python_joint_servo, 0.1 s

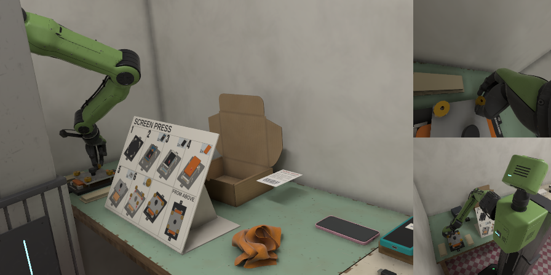R joints -43 57 105 -48 94, 272 -490 52, 1 -2 -100, 67 -74 2, 23, tips 16 29 124, 24 66 125, 6 67 126, -10 42 58. Torso joints 791. Base. Camera -1096 345 528, 66 -70 -26, -74 -66 -10
arm.servo_j([-0.751, 1.002, 1.829, -0.837, 1.634])
arm.gripper.move(0.023)
arm.move_thumb(0.016, 0.029, 0.124)
arm.move_index(0.024, 0.066, 0.125)
arm.move_middle(0.006, 0.067, 0.126)
arm.move_ring(-0.010, 0.042, 0.058)
torso.move(0.791)
base.move(0.000, 0.000, 0.000)

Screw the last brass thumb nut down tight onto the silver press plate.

arm.servo_j([-0.879, 1.159, 1.704, -0.330, 1.399])
arm.gripper.move(0.020)
arm.move_thumb(0.016, 0.031, 0.124)
arm.move_index(0.023, 0.065, 0.125)
arm.move_middle(0.007, 0.065, 0.125)
arm.move_ring(-0.010, 0.040, 0.066)
